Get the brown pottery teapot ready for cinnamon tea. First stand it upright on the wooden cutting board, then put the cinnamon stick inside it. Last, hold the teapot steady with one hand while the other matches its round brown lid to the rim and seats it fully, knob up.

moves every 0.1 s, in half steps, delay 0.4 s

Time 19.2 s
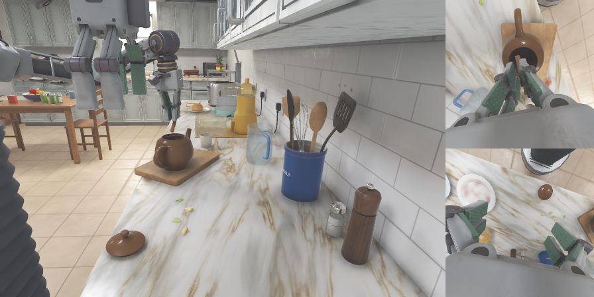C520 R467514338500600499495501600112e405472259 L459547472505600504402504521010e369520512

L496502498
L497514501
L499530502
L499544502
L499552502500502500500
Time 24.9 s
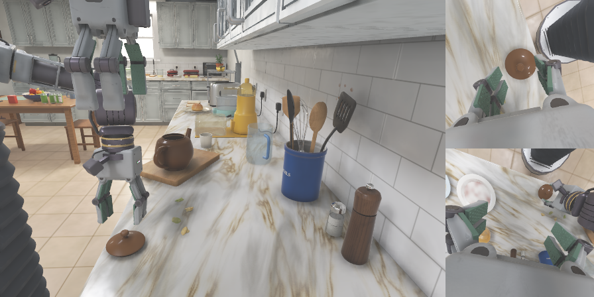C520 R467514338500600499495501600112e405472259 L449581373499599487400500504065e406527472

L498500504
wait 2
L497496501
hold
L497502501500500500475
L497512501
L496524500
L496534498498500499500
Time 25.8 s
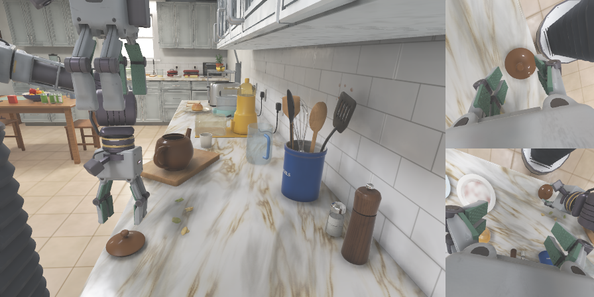C520 R467514338500600499495501600112e405472259 L449581373499599487400500504065e406527472

L496534498
L496528498
L496518498
hold
hold
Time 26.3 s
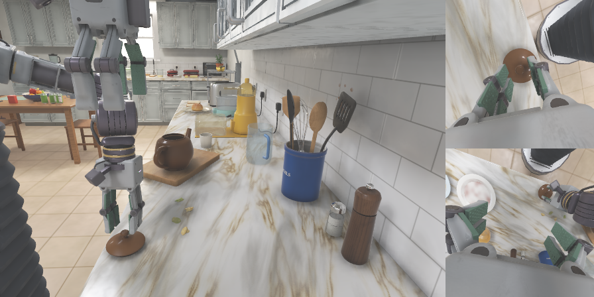C520 R467514338500600499495501600112e405472259 L448589373499599486400500504040e405530472

L499496502500500500460
hold
hold
hold
hold
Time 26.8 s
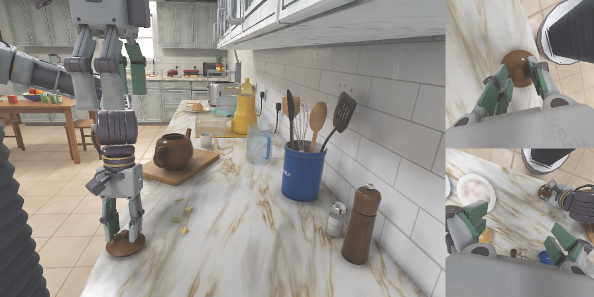C520 R467514338500600499495501600112e405472259 L448591372499599486400500504039e405531471

hold
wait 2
L497480501
L498460505
L501434518
L502416529
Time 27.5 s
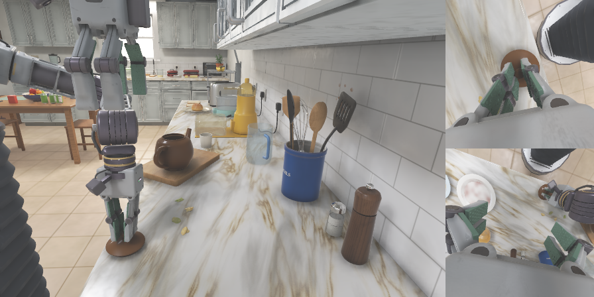C520 R467514338500600499495501600112e405472259 L448591372499599486400500504016e405531471

L503408541500502500500
R496498505500500500460 L504408550
R494506517502494496460 L504408554499502502500
R491514535505488494460 L504410554499504502500
R484528561507482490460 L505412557
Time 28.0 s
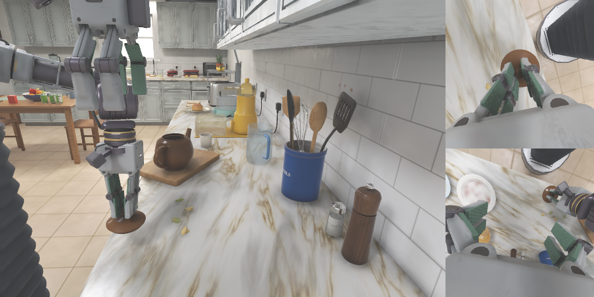C520 R467514338500600499495501600112e405472259 L449574378500599486400500505016e405524477

R481538581510476487463 L506416564502504501500
R478544593512472483500e522516525 L508426576
R479546596512470483500e521514527 L509434583500502500500
R477548595514470484500 L508450589500504500500
R477548595514470484500 L507464595
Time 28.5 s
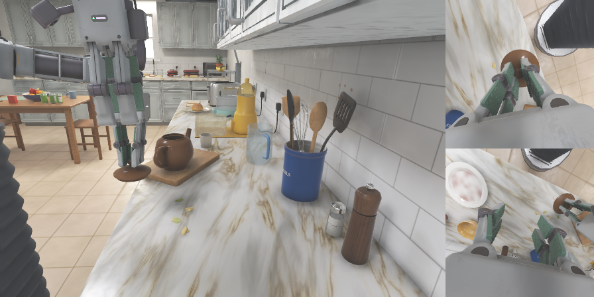C520 R464521350506600505482497598050e408475262 L451550393499599486400500508016e401514487

R477546595514470482500 L510480599502502501500
R477546595514470482500 L509494603502504501500
R478546593514470484500e524522544 L509506603
R477546595514468484500 L509514601500502500500
R477546595514470482500 L508518598500504500500
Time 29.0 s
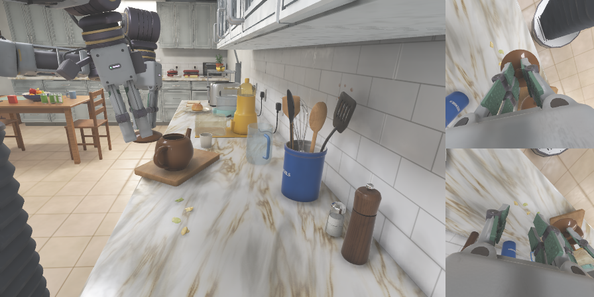C520 R459535376518596519454491588050e414480270 L454538418498599485401500510016e390509500

R478548593514470482500 L509520596
R479546591514470482500 L509518596503502499500
R479546591514470482500 L507518595503502499500
R479546591512470483500 L508518594502502501500
R479546591512470483500 L508516589502502501500
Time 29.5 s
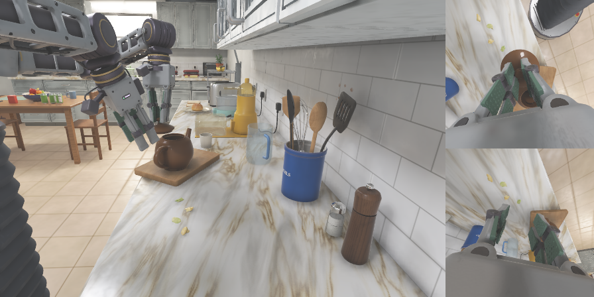C520 R454548403524590536429491570050e421487283 L457543447498599485401500513016e377509510

R479546589514472482500 L505512568
R481542581514474484500 L502506540501502498500
R483532562510478487500 L499500517
R488520541508486493500
R494508517504494495500 L498494495
